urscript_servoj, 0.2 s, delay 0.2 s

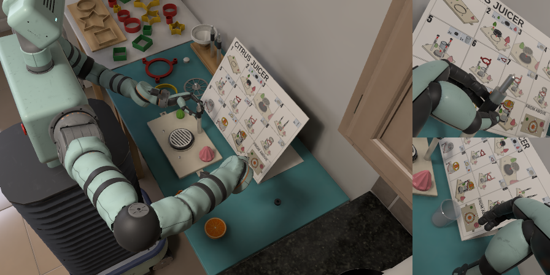R joints -11 106 -2 113 132 -40 -26, 392 -397 992, 0 1 -100, 76 65 0, 65, tips 12 0 104, 17 78 106, 4 78 105. L joints 24 21 -54 108 -17 -39 147, 436 -78 927, 26 -94 -22, -97 -26 0, 15, tips 13 -23 104, 17 -50 105, 3 -50 106. Torso joints 282. Base. Camera 33 -878 1999, 28 52 -81, 88 -48 -1
servoj([-0.1993, 1.8539, -0.0309, 1.9661, 2.3048, -0.6967, -0.4499]) # right
rq_move(48) # right
set_thumb([0.012, 0.000, 0.104]) # right
set_index([0.017, 0.078, 0.106]) # right
set_middle([0.004, 0.078, 0.105]) # right
servoj([0.4141, 0.3728, -0.9401, 1.8854, -0.2972, -0.6768, 2.5668]) # left
rq_move(209) # left
set_thumb([0.013, -0.023, 0.104]) # left
set_index([0.017, -0.050, 0.105]) # left
set_middle([0.003, -0.050, 0.106]) # left
set_torso([0.282])
set_base([0.000, 0.000, 0.0000])

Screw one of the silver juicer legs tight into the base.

servoj([-0.2003, 1.8557, -0.0300, 1.9676, 2.3042, -0.6949, -0.4487]) # right
rq_move(49) # right
set_thumb([0.013, 0.000, 0.104]) # right
set_middle([0.004, 0.079, 0.106]) # right
servoj([0.4199, 0.3814, -0.9438, 1.8885, -0.2871, -0.6713, 2.5642]) # left
rq_move(255) # left
set_thumb([0.016, -0.055, 0.091]) # left
set_index([0.017, -0.031, 0.096]) # left
set_middle([0.004, -0.041, 0.100]) # left
set_base([0.000, 0.000, -0.0003])
